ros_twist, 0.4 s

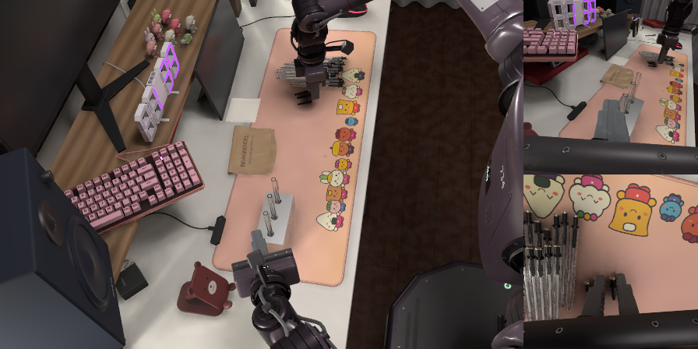R 517 -417 794, 0 0 -100, -31 95 0, 14. L 537 92 935, 41 -85 -34, -90 -43 0, 0. Base. Camera 309 517 1837, 23 -52 -82, -97 -22 -13

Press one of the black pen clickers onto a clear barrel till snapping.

right_twist: {linear: {x: 0.027, y: 0.014, z: -0.064}, angular: {x: 0.00, y: 0.00, z: -0.04}}
right_gripper: {position: 0.014}
left_twist: {linear: {x: 0.001, y: 0.001, z: 0.000}, angular: {x: 0.00, y: 0.00, z: 0.00}}
left_gripper: {position: 0.000}
cmd_vel: {linear: {x: 0.000, y: 0.000}, angular: {z: 0.000}}
